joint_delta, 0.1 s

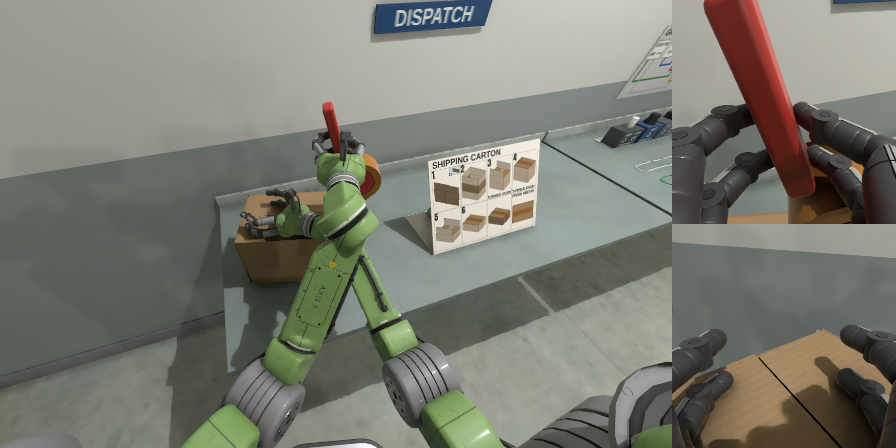R joints -19 -5 63 48 73 -51 47, 643 156 218, 55 82 -14, 83 -55 0, 80, tips 18 -48 146, 18 48 147, -18 49 147, -18 -49 147. L joints -37 2 55 81 -26 -68 132, 649 -47 395, 100 -1 -2, -1 -100 -10, 17, tips 19 12 145, 18 -21 147, -18 -9 146, -18 25 148. Torso joints 697. Base. Camera 111 -8 695, 70 -5 -72, -7 -100 0

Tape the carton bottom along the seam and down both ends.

R501501494493495494498499t500499500i500500500m500510499r500494500 L526480512521524504487485t499481491i500538480m500520489r500453474 B500500500
